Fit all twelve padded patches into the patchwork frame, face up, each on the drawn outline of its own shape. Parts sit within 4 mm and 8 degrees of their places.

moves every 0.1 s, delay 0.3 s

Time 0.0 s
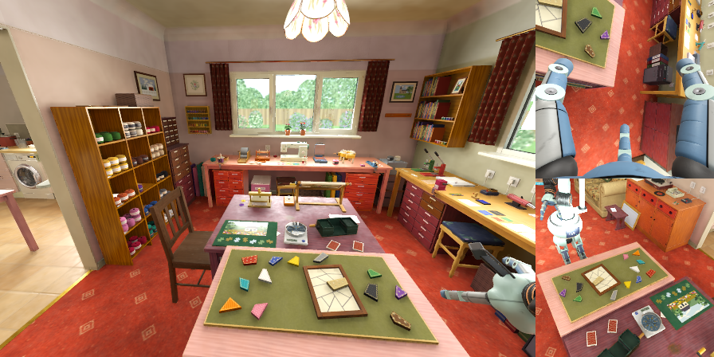C520 R619590328542567560590474466142t500418647i571541647m429541647e538518229 E497520

hold
R500496500
R500489501e500490499
R500482501501500500500e502481500
R500482503e502478500
R500493502499500500500e502486500
R500499498e501495500
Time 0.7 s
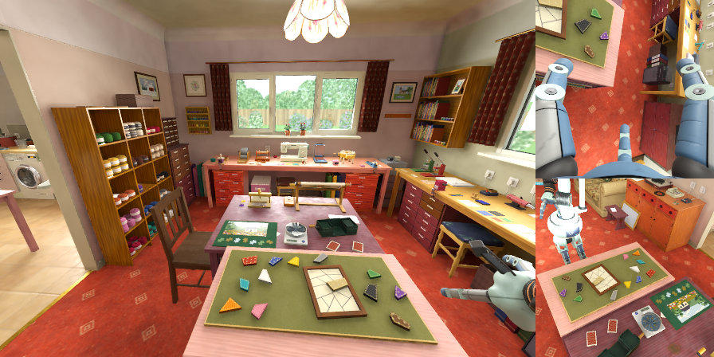C520 R619588329542567561590474465142t500418647i571541647m429541647e538520230 E497520

hold
hold
R500499500500500500500
hold
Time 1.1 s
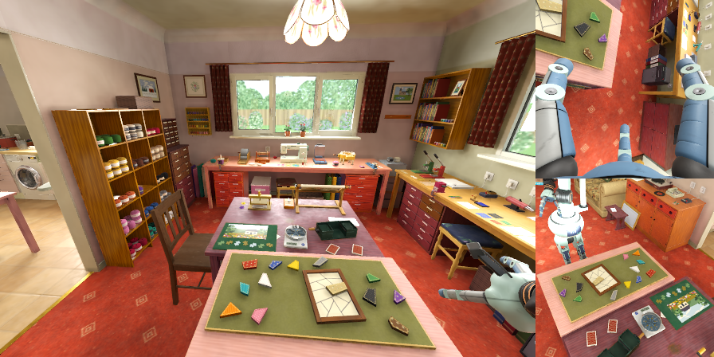C520 R619591329542567561590474466142t500418647i571541647m429541647e539518229 E497520

B502500499
B511498495
B525496490
B539493484
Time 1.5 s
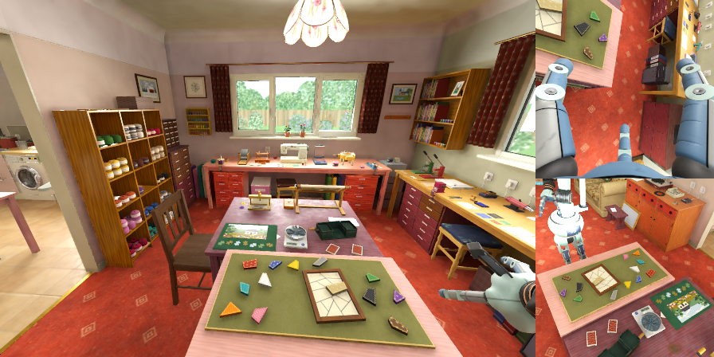C520 R619590329542567561590474466142t500418647i571541647m429541647e539519229 E497520

B550491479
B556490476
B554491477
B549491479
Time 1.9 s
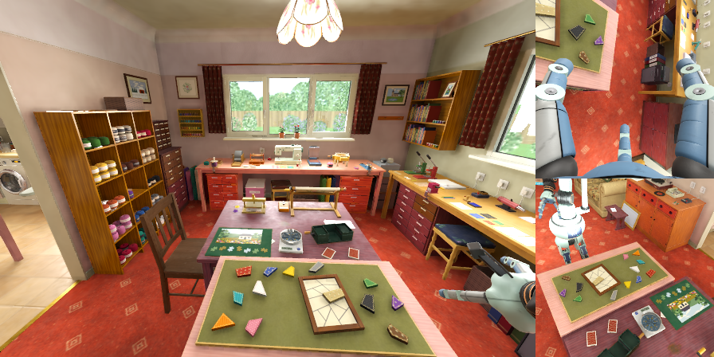C520 R619590329542567561590474466142t500418647i571541647m429541647e539519227 E497520

B539493483
B527496488
B512498495
hold
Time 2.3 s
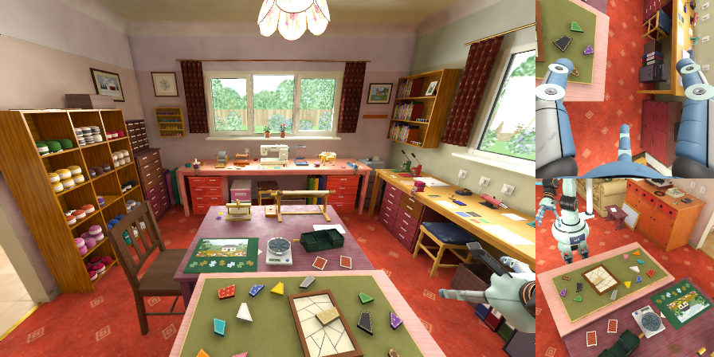C520 R619590328542567560590474466142t500418647i571541647m429541647e539518226 E497520

hold
hold
hold
hold
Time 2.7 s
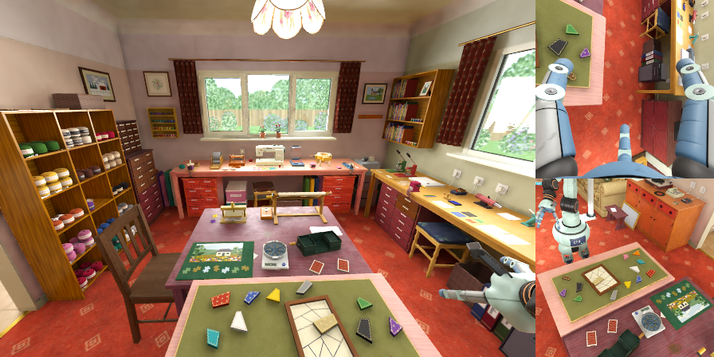C520 R619590329542567560590474466142t500418647i571541647m429541647e539518230 E497520

hold
hold
hold
hold
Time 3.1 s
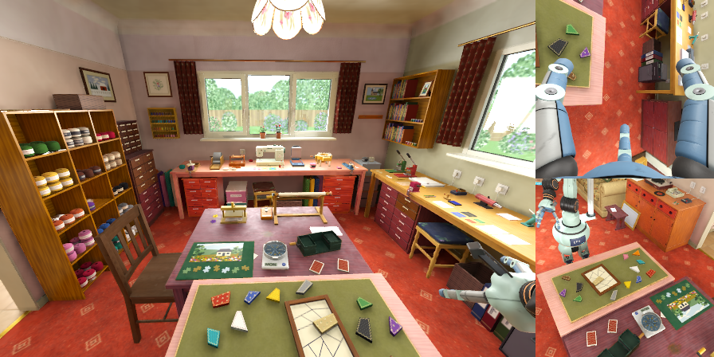C520 R619590329542567561590474466142t500418647i571541647m429541647e539518229 E497520

E500501
E497513
E492531
E488542
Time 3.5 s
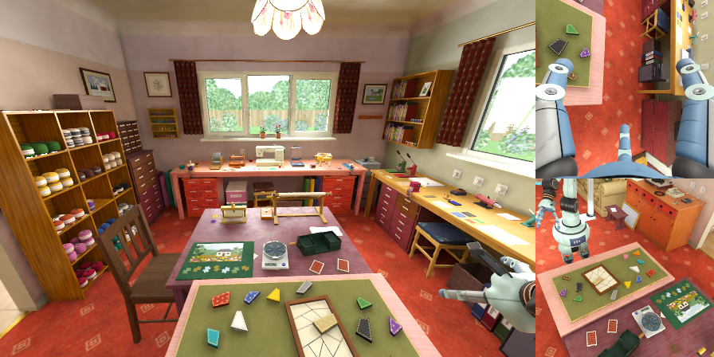C520 R619590329542567561590474466142t500418647i571541647m429541647e539518230 E497520

E490535
hold
hold
hold
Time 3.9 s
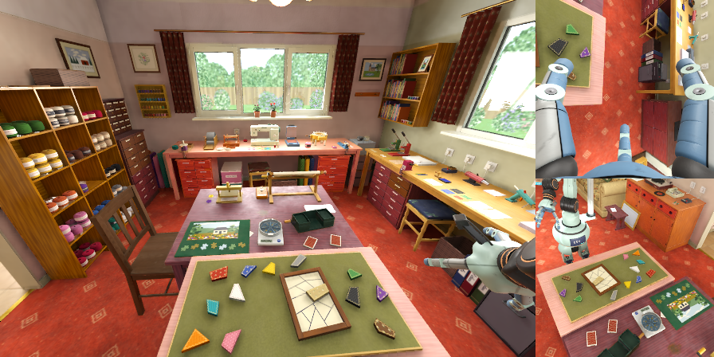C527 R616588333540567562591474469142t500418647i571541647m429541647e539516231 E495527

hold
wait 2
R500508506498500503500t500503500i497498500m503498500
R501518513495500505500t500512500i490494500m510494500
R502530520493500508500i490494500m510494500
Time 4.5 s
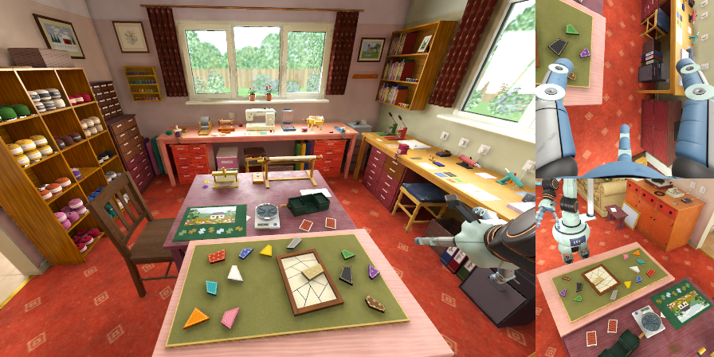C530 R614587335540567562592474470142t500418647i571541647m429541647e539515232 E494530

R501538524491500510500t500510499i491495499m509495499
R499543525490500511500t500506500i491495500m509495500
R497545523489500511500t500505500i490495500m510495500
R495546521489500510500t500505500i490494500m510494500
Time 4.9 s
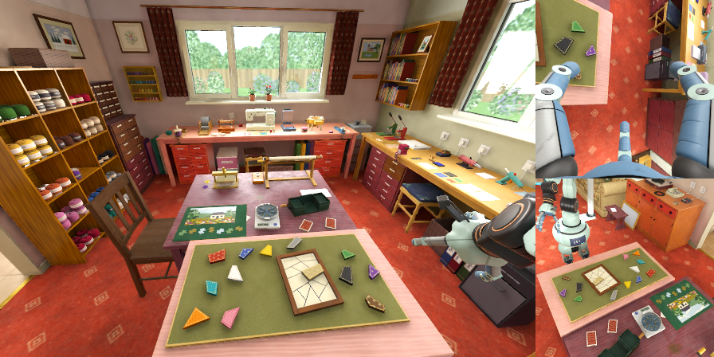C530 R615595340534574558593479471127t500428647i562536647m438536647e546514240 E494530

R495547519489500509500t500507500i490494500m510494500
R493548516489501508500t500508500i490494500m510494500
R492549514489501508500t500508500i490494500m510494500
R491549512489501507500t500508500i490494500m510494500
